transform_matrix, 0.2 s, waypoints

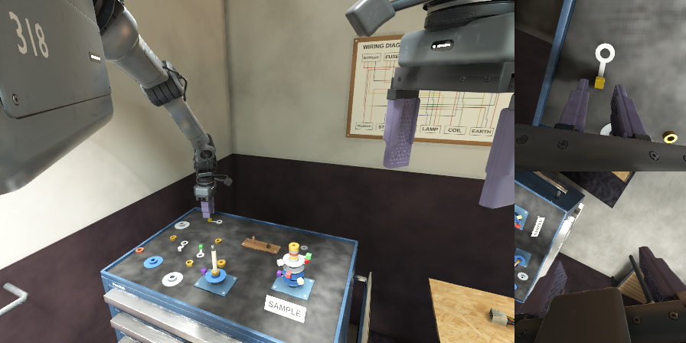R 387 -64 455, 0 0 -100, 0 -100 0, 94. L 248 736 40, 0 0 -100, -50 -87 0, 30. Base. Camera 149 -244 542, 28 90 -33, 95 -31 -3
right matrix: 1.000 0.000 0.000 0.387 0.000 -1.000 0.000 -0.064 0.000 0.000 -1.000 0.455; gripper: 0.094
left matrix: 0.867 -0.498 0.001 0.248 -0.498 -0.867 0.000 0.736 0.001 0.000 -1.000 0.040; gripper: 0.030
base: 0.000 0.000 0.000

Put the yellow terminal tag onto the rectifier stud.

left matrix: 0.867 -0.498 0.001 0.249 -0.498 -0.867 0.004 0.736 -0.001 -0.004 -1.000 0.029; gripper: 0.021
